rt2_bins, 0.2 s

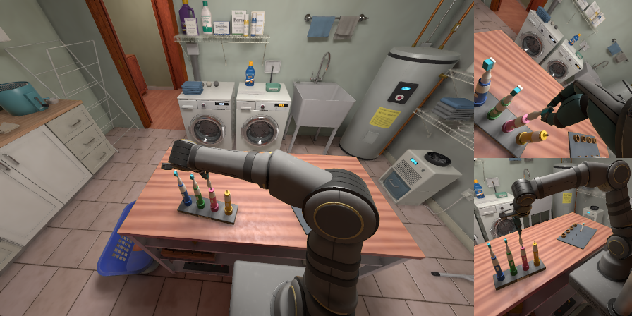R 391 310 284, -1 0 -100, 99 -14 -1, 4, tips 13 28 105, 14 50 105, 5 38 53. Base. Camera 22 167 724, 73 6 -68, 9 -100 0

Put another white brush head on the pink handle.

0 129 127 125 128 128 128 255 128 128 128 128 128 128 128 128 128 128 128 128
